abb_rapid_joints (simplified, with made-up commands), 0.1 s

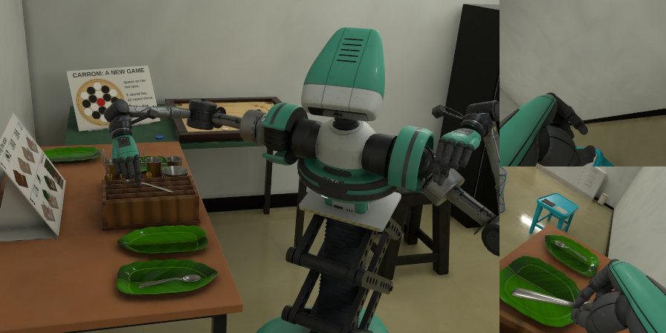R joints 100 94 -72 83 129 -83 -51, 462 -484 170, -5 20 -98, 71 70 11, 0, tips 15 35 125, 16 55 126, 6 44 69, -10 41 61, -21 40 55. L joints 39 59 50 140 86 -105 24, 370 330 350, 47 -9 -88, -87 14 -48, 8, tips 15 -30 125, 15 -63 126, 7 -44 74, -10 -40 66, -21 -39 59. Torso joints 133. Base. Camera 1612 545 816, -81 -46 -36, -51 86 4
T_ROB_R: MoveAbsJ [99.9,93.8,-72.5,82.6,129.5,-83.2,-51.2], v10, fine, tool0;
T_ROB_R: g_MoveTo 0.0;
T_ROB_R: Set_thumb [14.8,35.3,124.7];
T_ROB_R: Set_index [16.1,54.8,126.1];
T_ROB_R: Set_middle [6.1,43.7,69.0];
T_ROB_R: Set_ring [-9.6,40.8,61.3];
T_ROB_R: Set_little [-21.3,40.0,55.4];
T_ROB_L: MoveAbsJ [39.5,58.7,49.5,139.9,85.6,-105.3,23.9], v10, fine, tool0;
T_ROB_L: g_MoveTo 8.3;
T_ROB_L: Set_thumb [14.7,-30.1,124.6];
T_ROB_L: Set_index [15.1,-63.3,125.5];
T_ROB_L: Set_middle [6.7,-43.5,73.9];
T_ROB_L: Set_ring [-10.2,-40.2,66.2];
T_ROB_L: Set_little [-21.4,-39.2,59.2];
Set_torso [132.5];
Set_base [0.0,0.0,0.0];

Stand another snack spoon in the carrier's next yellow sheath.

T_ROB_R: MoveAbsJ [106.7,100.7,-70.6,85.8,126.7,-83.2,-51.9], v400, fine, tool0;
T_ROB_R: Set_thumb [15.3,40.1,123.5];
T_ROB_R: Set_index [16.5,49.9,124.6];
T_ROB_R: Set_middle [6.1,43.7,68.8];
T_ROB_R: Set_ring [-9.8,41.0,61.7];
T_ROB_R: Set_little [-21.0,40.0,55.4];
T_ROB_L: MoveAbsJ [39.6,58.8,49.5,139.9,85.7,-105.3,24.0], v10, fine, tool0;
T_ROB_L: g_MoveTo 8.5;
T_ROB_L: Set_thumb [14.7,-30.3,124.6];
T_ROB_L: Set_index [14.8,-64.0,125.6];
T_ROB_L: Set_middle [6.6,-43.5,74.0];
T_ROB_L: Set_ring [-10.2,-40.2,65.9];
T_ROB_L: Set_little [-21.5,-39.6,58.7];
Set_base [0.1,0.1,0.0];
